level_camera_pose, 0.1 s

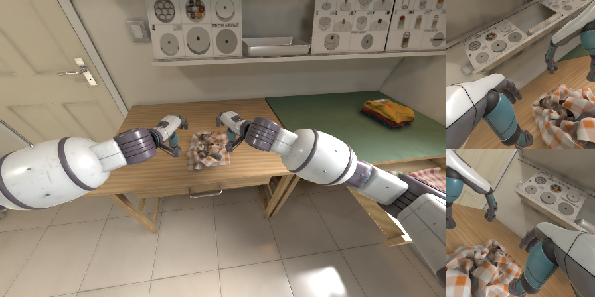R 7 427 508, -20 89 41, -38 -45 81, 83, tips 21 7 153, 30 109 155, 5 110 155. L -181 425 481, 7 89 45, -13 45 -88, 83, tips 21 -6 153, 30 -110 155, 6 -110 155. Base. Head -9 46. Camera 1323, 0 72 70, 100 0 0
R502607377480589541462455581083t500500500i500500500m500500500 L455606370507589545487545412083t500500500i500500500m500500500 B500500500 E500500

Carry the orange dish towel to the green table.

R501609373479589541462454580088t500499500i500501500m500502500 L460609367507589546486546412088t500502500i500498500m500498500 E499500
